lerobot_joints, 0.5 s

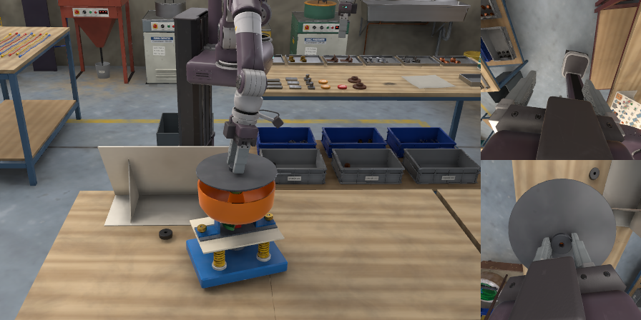R joints 72 48 12 77 -14 42 88, 180 -669 320, -15 -8 -99, -52 85 1, 41. L joints 18 13 9 107 0 51 -18, 400 299 481, 0 0 -100, 0 -100 0, 94. Torso joints 987. Base. Camera 443 -1801 914, -19 87 -45, 97 22 2
{"right_j1.pos": 71.7, "right_j2.pos": 48.2, "right_j3.pos": 12.0, "right_j4.pos": 76.5, "right_j5.pos": -14.4, "right_j6.pos": 42.2, "right_j7.pos": 87.6, "right_grip.pos": 44, "left_j1.pos": 18.4, "left_j2.pos": 12.5, "left_j3.pos": 9.4, "left_j4.pos": 107.5, "left_j5.pos": 0.0, "left_j6.pos": 50.6, "left_j7.pos": -18.3, "left_grip.pos": 100, "t1.pos": 987.0, "forward.pos": 0.0, "left.pos": 0.0, "turn_left.pos": 0.0}

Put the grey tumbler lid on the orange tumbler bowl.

{"right_j1.pos": 71.7, "right_j2.pos": 49.0, "right_j3.pos": 12.4, "right_j4.pos": 76.2, "right_j5.pos": -14.6, "right_j6.pos": 41.2, "right_j7.pos": 87.9, "right_grip.pos": 33, "left_j1.pos": 18.4, "left_j2.pos": 12.6, "left_j3.pos": 9.4, "left_j4.pos": 107.5, "left_j5.pos": 0.0, "left_j6.pos": 50.6, "left_j7.pos": -18.4, "left_grip.pos": 100, "t1.pos": 987.1, "forward.pos": 0.0, "left.pos": 0.0, "turn_left.pos": 0.0}
